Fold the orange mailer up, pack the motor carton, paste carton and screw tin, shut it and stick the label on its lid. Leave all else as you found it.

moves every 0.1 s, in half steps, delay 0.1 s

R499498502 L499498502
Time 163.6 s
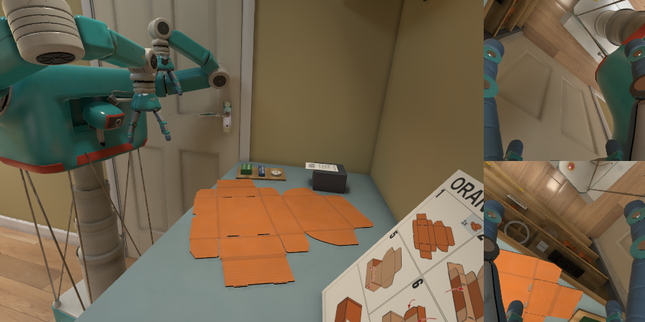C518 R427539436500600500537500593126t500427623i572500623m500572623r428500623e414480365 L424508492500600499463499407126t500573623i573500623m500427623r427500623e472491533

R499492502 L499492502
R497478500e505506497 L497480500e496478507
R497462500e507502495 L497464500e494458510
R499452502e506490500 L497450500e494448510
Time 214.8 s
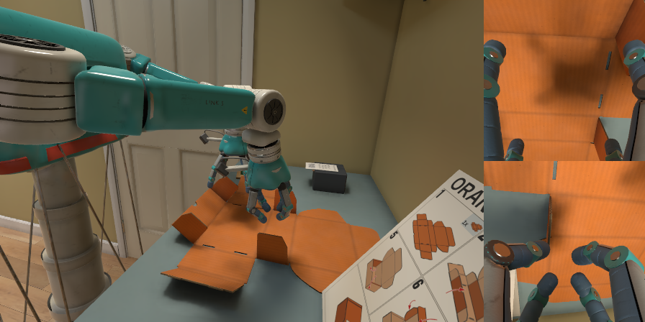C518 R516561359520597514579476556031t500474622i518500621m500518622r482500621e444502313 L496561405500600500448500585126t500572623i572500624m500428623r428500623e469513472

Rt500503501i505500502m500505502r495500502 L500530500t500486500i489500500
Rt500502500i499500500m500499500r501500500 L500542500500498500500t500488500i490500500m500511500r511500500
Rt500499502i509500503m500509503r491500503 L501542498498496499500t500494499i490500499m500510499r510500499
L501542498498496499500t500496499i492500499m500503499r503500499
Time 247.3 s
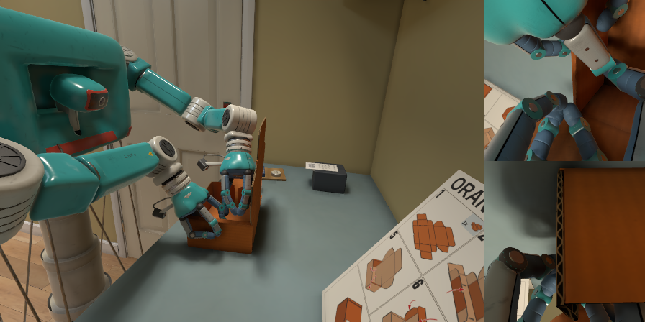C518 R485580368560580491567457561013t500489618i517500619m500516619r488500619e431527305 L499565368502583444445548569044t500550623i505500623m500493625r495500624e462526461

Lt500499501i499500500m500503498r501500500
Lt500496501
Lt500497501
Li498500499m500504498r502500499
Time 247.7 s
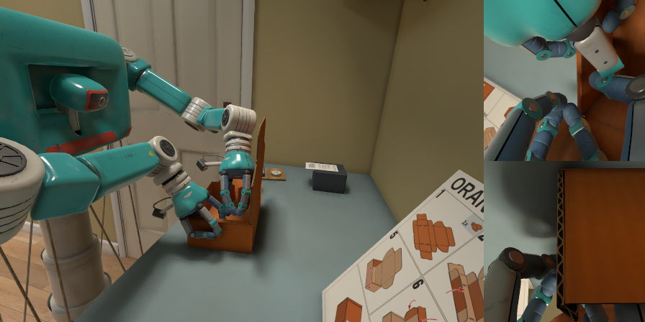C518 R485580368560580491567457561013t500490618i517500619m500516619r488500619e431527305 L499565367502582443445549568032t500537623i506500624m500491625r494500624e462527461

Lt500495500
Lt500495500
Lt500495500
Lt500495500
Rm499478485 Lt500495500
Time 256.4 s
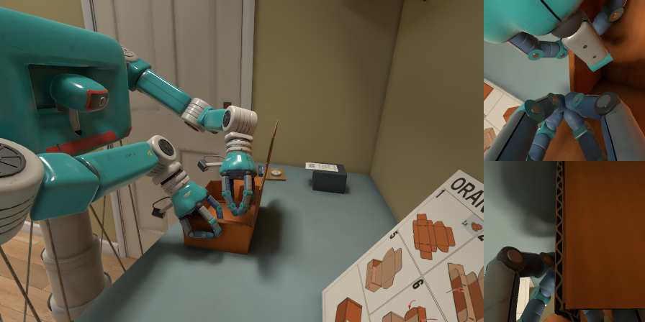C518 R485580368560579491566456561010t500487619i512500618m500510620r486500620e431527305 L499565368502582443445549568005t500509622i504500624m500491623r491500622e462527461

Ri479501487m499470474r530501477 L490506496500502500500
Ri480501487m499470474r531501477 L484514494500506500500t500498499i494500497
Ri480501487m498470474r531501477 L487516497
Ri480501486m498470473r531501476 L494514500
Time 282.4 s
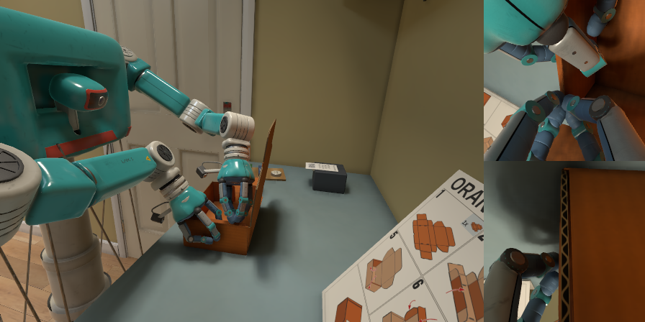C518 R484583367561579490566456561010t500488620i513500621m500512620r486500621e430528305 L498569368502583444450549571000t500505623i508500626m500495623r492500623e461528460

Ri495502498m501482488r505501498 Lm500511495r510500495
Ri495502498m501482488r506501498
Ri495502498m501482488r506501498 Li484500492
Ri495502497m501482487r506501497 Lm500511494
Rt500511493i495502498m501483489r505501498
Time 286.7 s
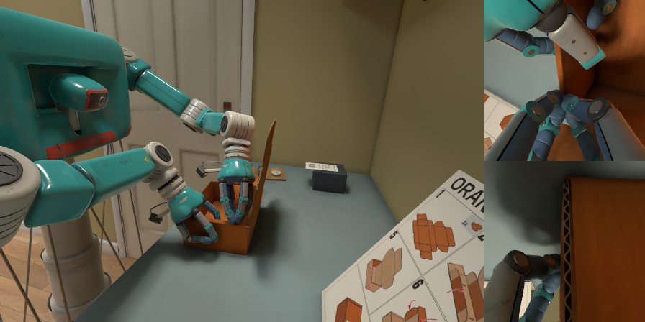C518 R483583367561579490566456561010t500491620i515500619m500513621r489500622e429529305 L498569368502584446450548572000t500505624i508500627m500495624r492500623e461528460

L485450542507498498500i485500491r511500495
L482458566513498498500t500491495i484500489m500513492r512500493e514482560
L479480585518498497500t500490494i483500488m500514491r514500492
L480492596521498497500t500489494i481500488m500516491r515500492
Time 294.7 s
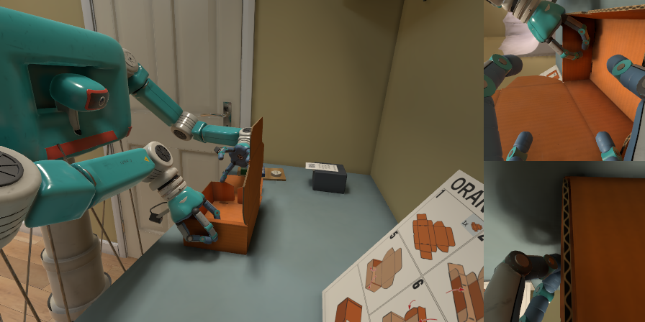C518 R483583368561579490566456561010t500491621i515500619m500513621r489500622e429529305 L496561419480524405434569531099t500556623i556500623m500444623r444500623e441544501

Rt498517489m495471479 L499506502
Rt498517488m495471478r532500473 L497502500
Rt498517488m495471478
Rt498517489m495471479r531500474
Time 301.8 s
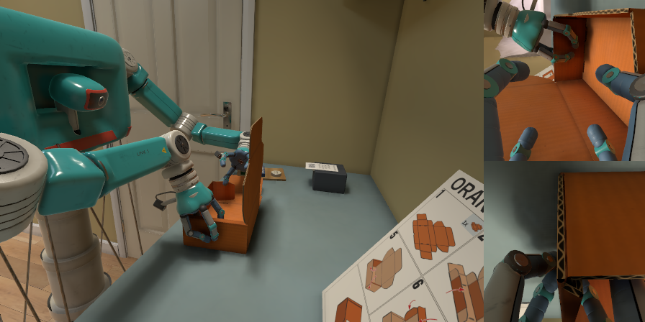C518 R483582368542590492577469556013t500488622i517500620m500515622r489500622e432526306 L496565420480525405435569532079t500544623i548500623m500452623r459500623e441544499

Rm498497499 L496520502t500490498i480500497m500520497r513500497
Rm498497499 Lt500499500i494500500m500505499r500500499
Rt499502498m498497499 Lt500508502i507500502m500492502r488500503
Rm498497499 Lt500511502i511500502m500488502r485500503
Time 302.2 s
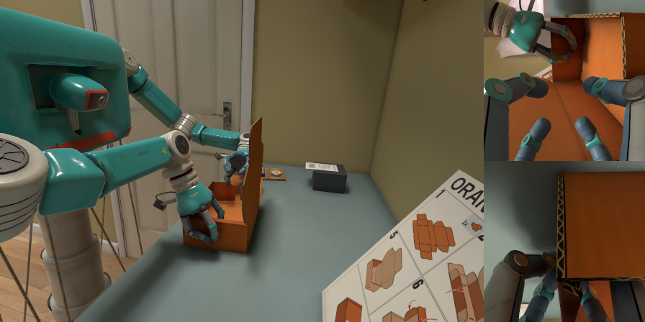C518 R483582368542591492577470556013t500488622i517500620m500515622r489500622e432526306 L496566420480525405435569532047t500532621i529500621m500471621r475500620e440545499

Rm498497499 Lt500511502i511500502m500489502r484500503
Rm498497499 Lt500510501i509500501m500492501r485500502
Rm498497499 Lt500509500m500494500r487500501
Rm498497499 Lt500508500i505500500m500495500r488500500
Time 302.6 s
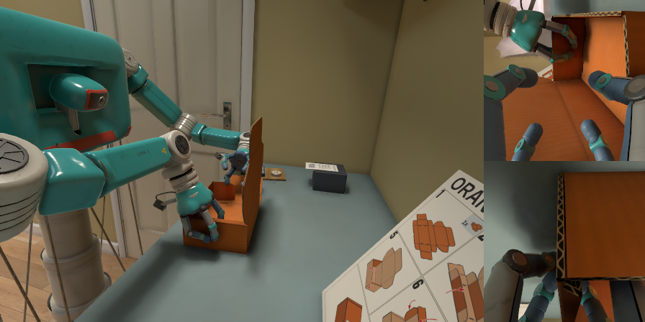C518 R483582368542591492577470556014t500488622i517500621m500515622r489500622e432526306 L496566420480525405435569532065t500538623i541500623m500459623r467500623e440545499

Rm498497499 Lt500508500r489500500
Rm498497499 Li503500500m500497500r489500500
Rm498497499
Rm498497499
Rm498497499 Lt500506500i501500500
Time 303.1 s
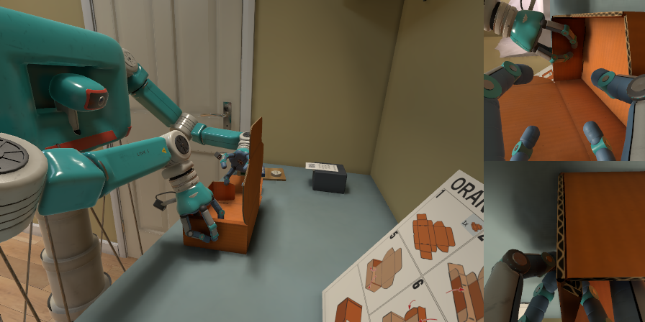C518 R483582368542590492577470556014t500488621i517500621m500515622r489500622e432526306 L496565420481525405435569532072t500540623i545500623m500455623r464500623e440545499

Rm498497499 Lm500499500r490500500
Rm498497499 Li501500500
Rm498497499
Rm498497499
Rm498497499
Rm498497499
Rm498497499 Li501500500
Rm498497499
Rm498497499
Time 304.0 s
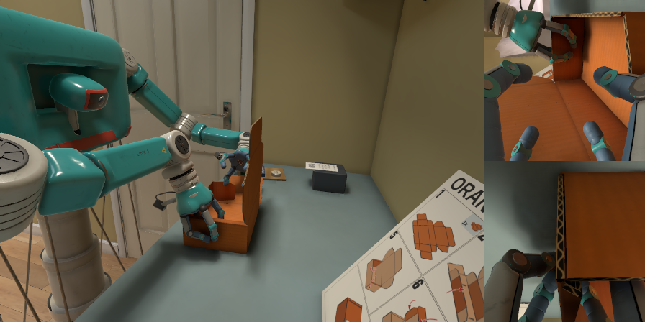C518 R483582368542590492577470556014t500488621i517500621m500515622r489500622e432526306 L496566420481526405435569532075t500543623i546500623m500454623r464500623e440545499

Rm498496498r505499497
Rt499507496i491499495m497488494r512499493
Rt499514493i482499489m497479488r521499487
Rt499515491i479499487m497477485r523499484
Rt499514491i481499488m497477485r522499484
Rt499514491i481499488m497477485r522499484
Rt499513491m497477485r522499484
Rt499513491m497477485r522499484
Rt499513491m497477485
Rm497477485
Rt499513492m497477485
Rt499513492m497477485
Rt499513492m497477485
Rt499513492m497477485
Rt499513492m497477485
Rt499513492m497477485r523500484
Rt499513492m497477485
Rt499513492m497477485
Rt499513492m497477485
Rt499513492m497477485
Rt499513492m497477485
Rt499513492m496477485
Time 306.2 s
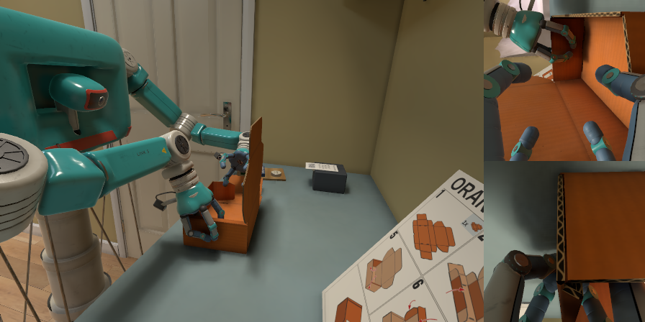C518 R483582368542590492577469556011t500490621i515500619m500514621r490500622e431526306 L496566420481525405435570532077t500545623i546500623m500454623r464500623e440545499

Rt499513492m496477485
Rt499513492m496477485
Rt499513492m496477485
R500500500t499512493i483500489m496478487r521500486
R500504500t499511493i484500490m496479487r520500487
R500508500t499510494i485500491m496480488r519500488
R501510498t499509495i487500492m496482490r517500489
R503514500t499509495m496482490
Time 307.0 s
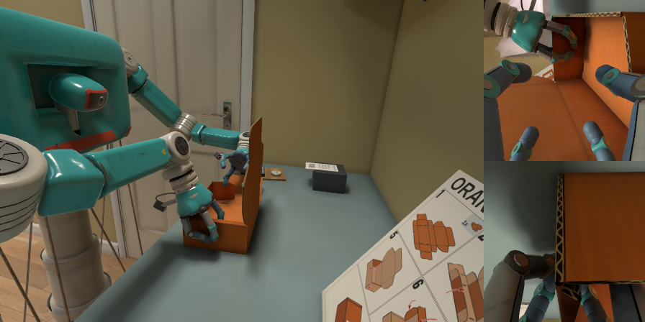C518 R483583368542590492577469556011t500490621i515500619m500514621r490500622e431527307 L496566420481525405436570532077t500545623i546500623m500454623r464500623e440545499

R503518500t499510495i486500492m496482490
R503522500t499509495m496482490
R503526500t500511493i487500494m500481489r519500488
R504528498
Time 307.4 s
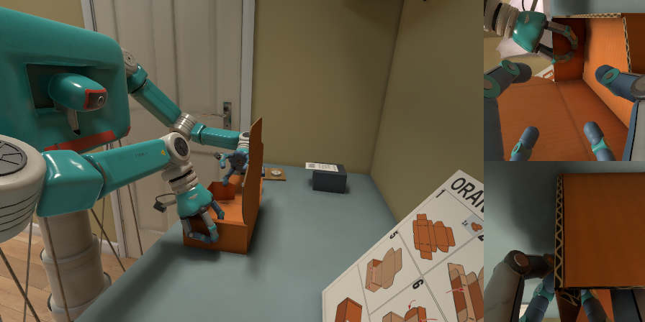C518 R483583368543590492577469556011t500490621i514500619m500514621r490500621e431527307 L496566420481525405436570532077t500544623i546500623m500454623r463500623e440545499

R504532498
R504532498
R504532498
L500516503
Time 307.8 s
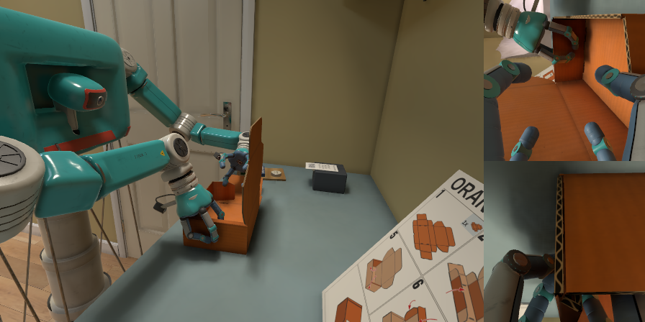C518 R483583368543590492577468556011t500490620i514500619m500514621r490500621e431527307 L496565420481525405436570532077t500544623i546500623m500454623r462500623e440545499

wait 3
R506532500t500509496i490500496m500484492r517500490
R507532498t500506497i493500498m500488494r513500493
Rt500504498i496500499m500490495r511500494
R507532498t500503499i498500500m500492497r509500496
R506530500t500502500i499500500m500493498r507500497
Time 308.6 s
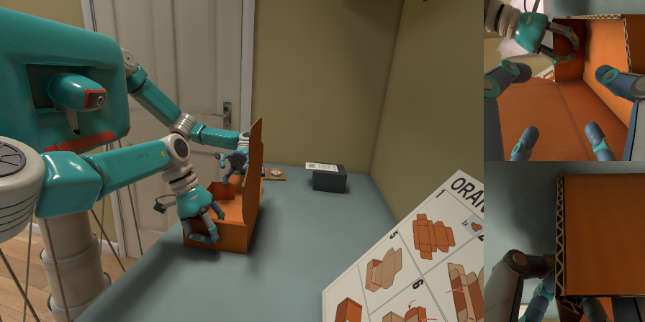C518 R484584367543590492577468556011t500490620i515500619m500515621r490500621e431528307 L496565420480525405436570532077t500544623i546500623m500454623r462500623e440545499

Rt500501500m500494498r506500497
Rt500501500i500500501r505500498
Rm500495498r504500498
Rt500501500i501500501r504500499
Rm500496499r503500499
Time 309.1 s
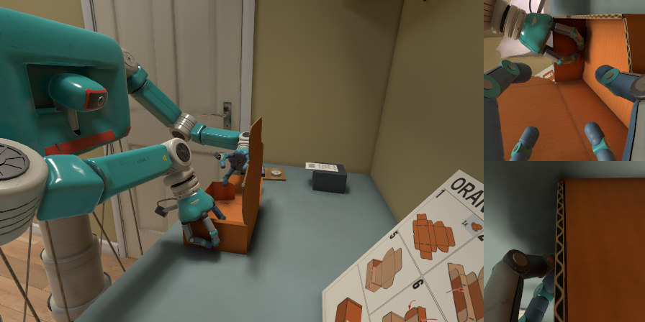C518 R484586367542590492577469556012t500490621i516500620m500515621r490500621e431528307 L496565420481525405435569532077t500544623i546500623m500454623r462500623e440545499

Ri499500500
Rt500501500
R503512500
R503512500500500497500
R503512500498500493500
R503514500498500490500r503500499
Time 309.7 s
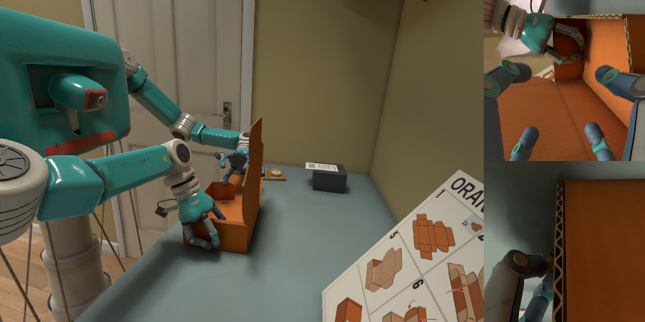C518 R484586367543590491577469556013t500489621i517500621m500516622r489500621e431528307 L496565420481525405435569532076t500544623i546500623m500454623r462500623e440545499

R503516500498500490500
R501518498t500501500i501500500
R501520498
R501522498
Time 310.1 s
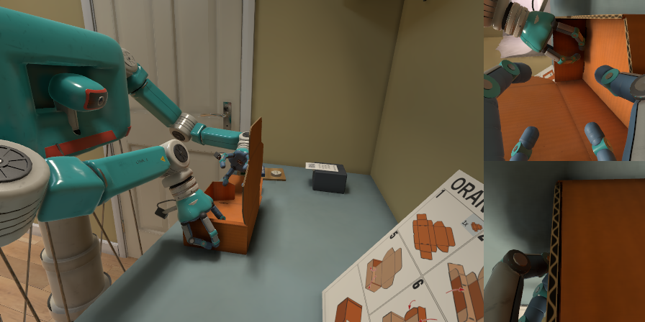C518 R484586367545589490577467555013t500488622i517500621m500515622r489500622e430529308 L496565420481525405435569532076t500544623i546500623m500454623r462500623e440545499

R501522498
R501522498
hold
hold
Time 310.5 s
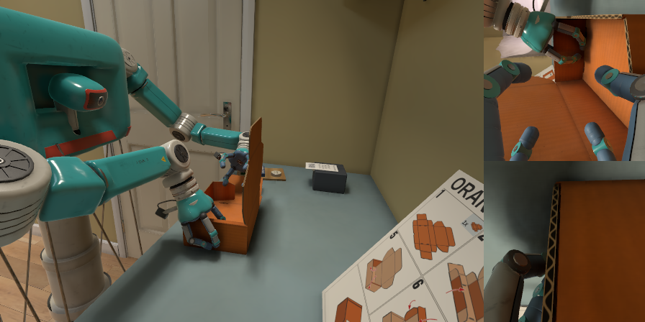C518 R484587368545589489577468555014t500488622i517500621m500515622r489500622e430529308 L496565420480525405435569532076t500544623i546500623m500454623r462500623e440545499

hold
R501522498501496490500
R503522497499496486500
R504524498499496486500
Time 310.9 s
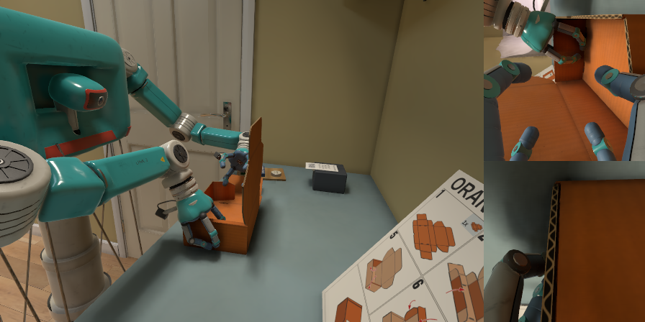C518 R484586368546588489576466555014t500488622i517500621m500515622r489500622e430529308 L496565420481525405435569532076t500544623i546500623m500454623r462500623e440545499

R504526498499496483500
R505528497
hold
R505530497
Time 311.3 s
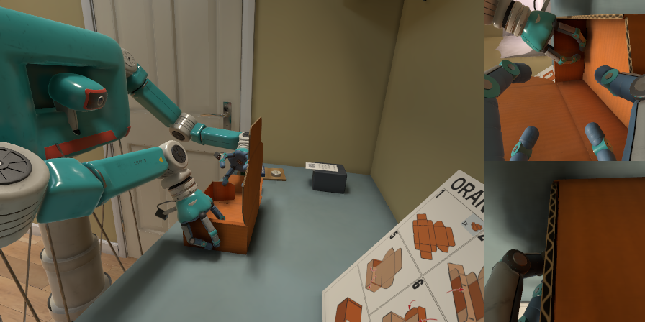C518 R484586368548587489576465555014t500487623i517500621m500514621r488500622e430530308 L496565420480525405435569532076t500544623i546500623m500454623r461500623e440545499

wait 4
Rt500509495i491500496m500488494r514500493
Rt500518489i479500488m500477485r525500483
Rt500524483i472500480m500469476r533500473
R505530497m500469475
hold
hold
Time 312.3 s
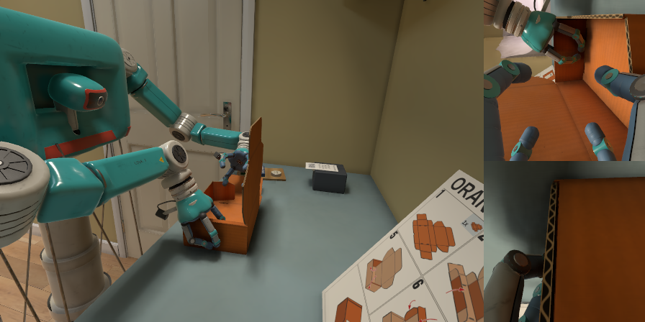C518 R484586368548587489576465555011t500489622i513500619m500513621r489500622e430530308 L496565420480525405435569532076t500544623i546500623m500454623r461500623e440545499

L500500503t500485499i477500498m500523498r520500497
L499484502t500475495i463500491m500536491r533500490
L500468497t500467490i454500482m500545482r544500480
L499462492499500502500t500475489i464500481m500535481r535500480
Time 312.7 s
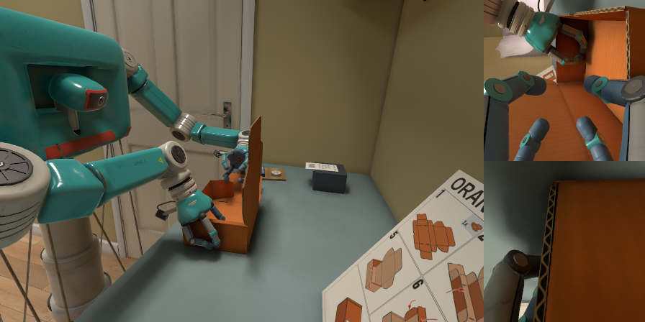C518 R484586368549586489575464555011t500489622i513500619m500513621r489500622e430530308 L495563420480525405434568532036t500527621i523500620m500477620r481500619e440545500

L497468482508500497500t500482492i477500488m500523488r523500487
L496480470518498492500t500509508i513500512m500488511r486500512
L496490462521498491500i512500512m500488511r487500512
L494494458522500493500t500509508i509500509m500491508r490500509e523478501
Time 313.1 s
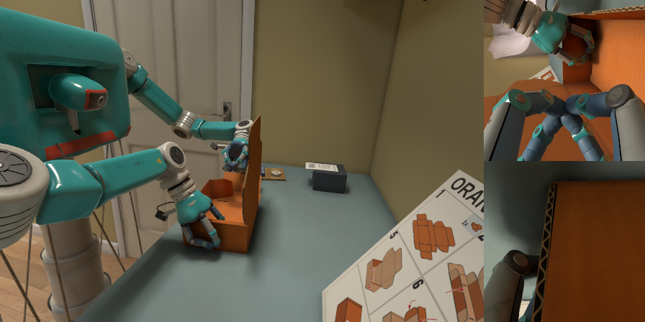C518 R484587368550586489575463555011t500489622i513500618m500513621r489500622e430530308 L494557415482534408437568537011t500514618i509500617m500489618r494500617e441543502

L494496458523500491500t500501503i501500503m500499503r498500504
L498498469517500493500t500497501i496500501m500503501r503500501
Lt500494500i495500500m500505500r505500500
Lt500494500i494500500m500505500r506500500
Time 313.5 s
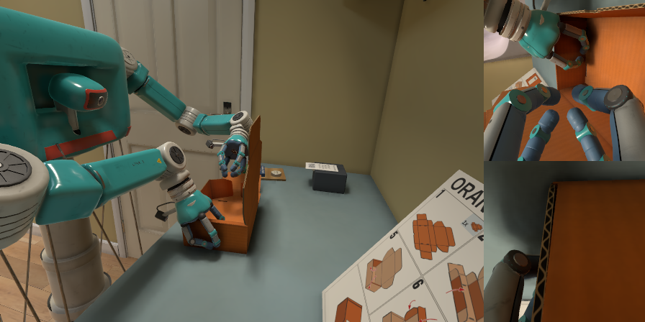C518 R484587368550586489575463555011t500489622i513500618m500513621r489500622e430530308 L492557408484547413440566546020t500518623i514500624m500484623r488500623e446538501

Lt500494500i494500500m500505500r505500500
R503500500500500500500 Lt500495500i494500500m500505500r505500500
Lt500494500i494500500m500505500r506500500
Lt500494500i494500500m500506500
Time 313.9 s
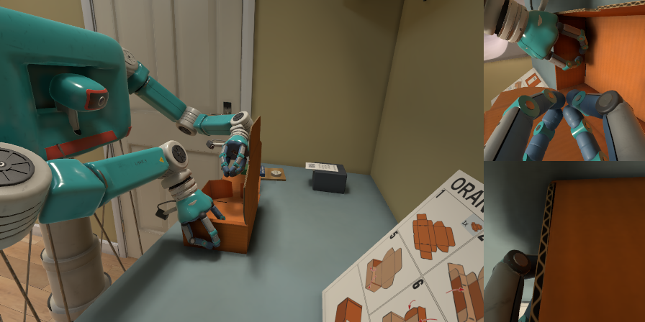C518 R485586368548587489576465555011t500489622i513500619m500513621r489500622e430530308 L493557408484547413440566546008t500511623i508500624m500489624r493500624e446539501

Lt500494499i496500499m500506499r504500499
Lt500493499m500507499
L499496489505500497500t500494497i491500495m500509496r509500495
L497490463515500492500t500494496m500509495
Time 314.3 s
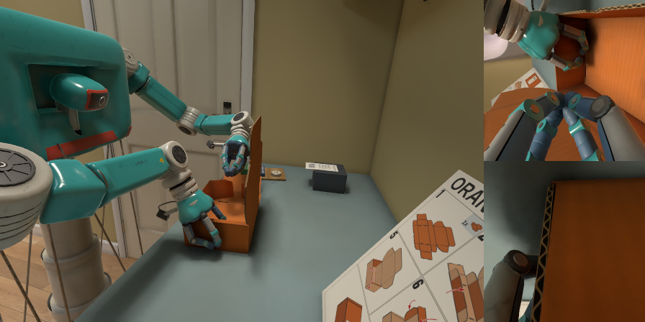C518 R485586368549586489575464555011t500489622i513500619m500513621r489500622e430530308 L493557408484547413440566546003t500508625i506500625m500491625r494500625e446538501

L496488449522500490500t500494496m500509495
L498494451522498490500
L501500456519498493500
L503500457517498493500
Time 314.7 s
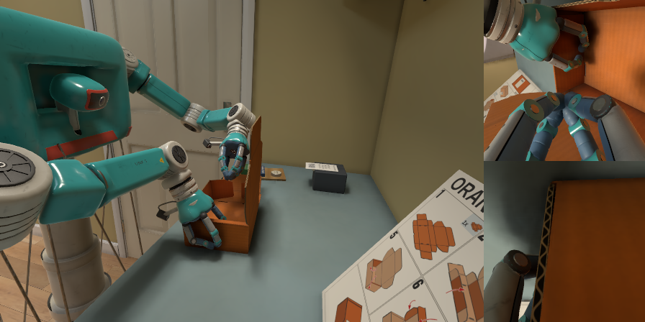C518 R485586368549586489575464555011t500489622i513500619m500513621r489500622e430530308 L493556398489560421445562555003t500508624i506500625m500492624r494500624e452534496

L503500457517498493500
L503502457517498493500
L501504459517498493500m500508496
L503504457519498493500
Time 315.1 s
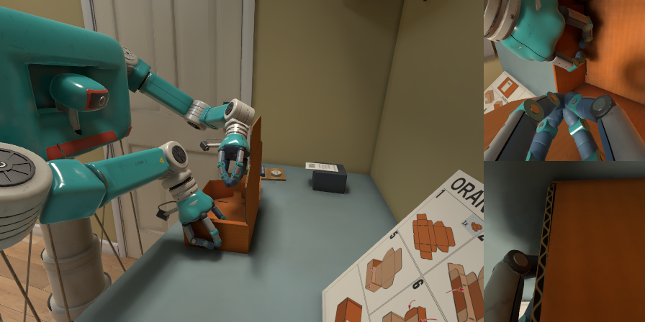C518 R485586368549586489575464555011t500489622i513500619m500513621r489500622e430530308 L494557388493570429447558562003t500508624i506500625m500492624r494500624e458530488

L504504459517498493500r508500496
L503506460511498496500
L503510460507500498500
L503512460505500497500
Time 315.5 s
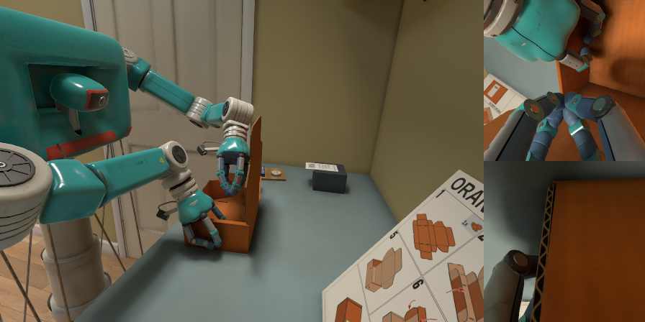C518 R485586368549586489575464555011t500489622i513500619m500513621r489500622e430530308 L495559380497577437448553567003t500508624i506500625m500492624r494500624e462527478

L503514460505498497500t500495497
L503514463507498498500m500507496
L503514463507500498500
L504514461507500495500i492500495
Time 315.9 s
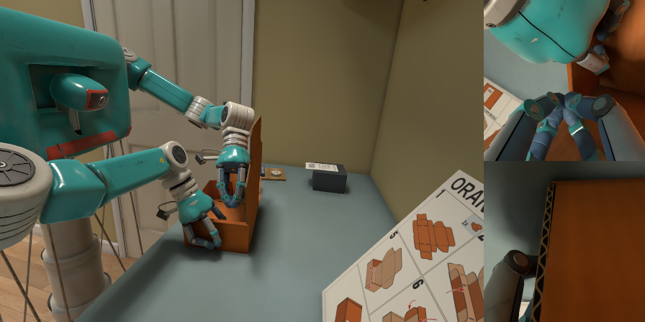C518 R485586368549586489575464555011t500489622i513500619m500513621r489500622e430530308 L496563371498580441448550570003t500508624i506500625m500492624r494500624e463526468

L503510469505498497500r507500496
L500504484
hold
Lr507500496
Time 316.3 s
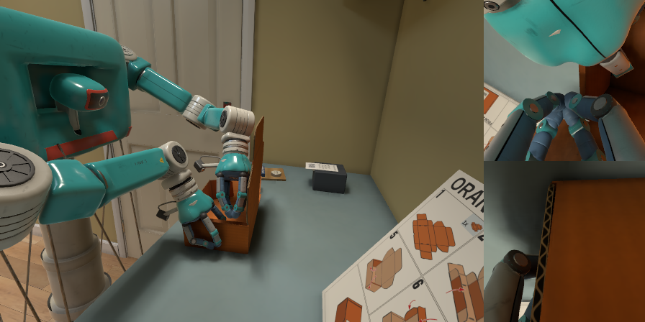C518 R485586368549586489575464555011t500489622i513500619m500513621r489500622e430530308 L497565366500582443449549571003t500508624i506500624m500492624r494500624e463524461

hold
L499500502i493500496
L502506507500496500500
L503512508500494500500m500507496
R497504500 L502514507t500495497
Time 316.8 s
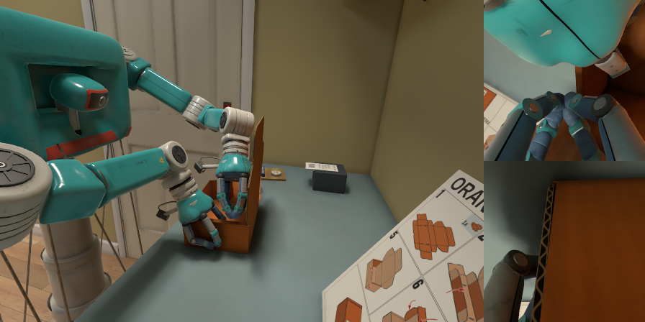C518 R485586368549586489575464555011t500489622i513500619m500513621r489500622e430530308 L497566367501582443447549570003t500508624i506500624m500492624r494500624e463525461

R497506500 L500514506
R497508500 L500514503
R497510500 L500516503t500493496i488500493m500511493r511500493
R497512500 L502518504t500484490i475500482m500525483r525500482
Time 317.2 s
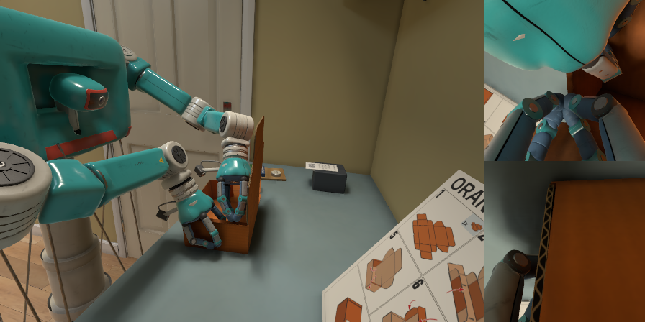C518 R485586368549586489575464555011t500489622i513500619m500513621r489500622e430530308 L497568368502582443447549569002t500507623i506500624m500492624r495500624e462526462

R497516500 L500522506t500476482i465500468m500535469r534500468
L502526507t500475481i464500466m500535468r535500467
R497518500 L500530506m500535468
R497520500 L502532507
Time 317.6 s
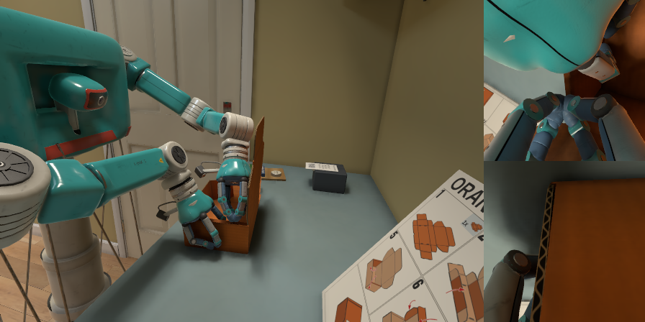C518 R485587368549586489575464555011t500489622i513500619m500513621r489500622e430530308 L497569368502581442447550568000t500506622i505500623m500494623r496500622e462527462

R497522500
L502534507t500475482i464500467r535500468
hold
hold
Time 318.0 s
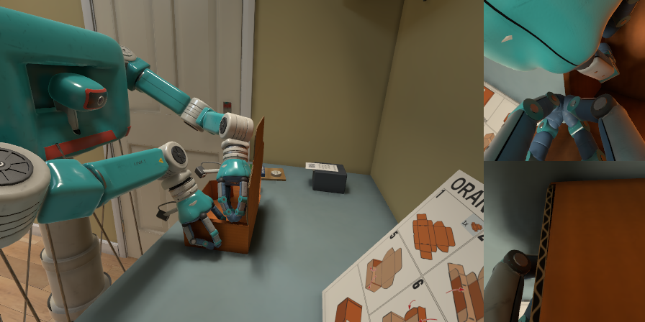C518 R485587368549586489575464555011t500489622i513500619m500513621r489500622e430530309 L497569368502581441448551568000t500505622i505500623m500494623r496500622e461527462

Rt500520486i478500485m500472479r530500476 Lt500477484i466500470m500533472r532500472
R497524500t500515490i485500491m500479486r523500484 L502538507t500482489i472500479m500527481r526500480
Rt500511493i490500495m500483490r518500488 Lt500485492i477500484m500522486r522500485
R497526500t500509495i494500497m500487493r515500491 L501540508t500488494i480500487m500519488r518500488
Rt500507497i497500499m500490495r512500494 L502542507t500490495i482500489m500517490r516500491
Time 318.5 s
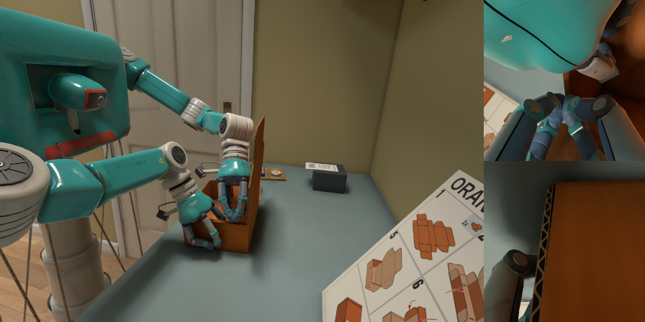C518 R485587368549586489575464555012t500488621i513500619m500514621r489500622e430530309 L497569368502581441448551568000t500505622i505500624m500493624r496500623e461527463

R497526500t500505498i499500500m500492497r510500496 Lt500491496i484500491m500515492r514500492
Rt500504498i500500501m500493497r508500496 Lt500492497i486500492m500513493r512500494
Ri501500501m500494498r507500497 Lt500493497i487500492m500513493r511500494
Rt500503499i502500501m500495498 Li487500493m500512494r510500495
